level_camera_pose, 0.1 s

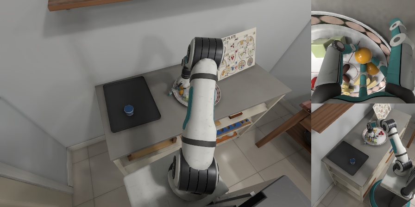R 192 781 711, 0 100 0, 4 0 100, 49, tips 0 -33 146, 93 -30 143, 19 26 146, -19 26 146, -93 -30 144. Base. Camera 1640, 0 79 61, 100 0 0
R548695428500600500504500600049t500500500i500500500m500500500r500500500l500500500 B500500500

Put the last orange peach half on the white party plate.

R548693428500600500504500600066t500492501i513496492m506507501r494508501l485495490
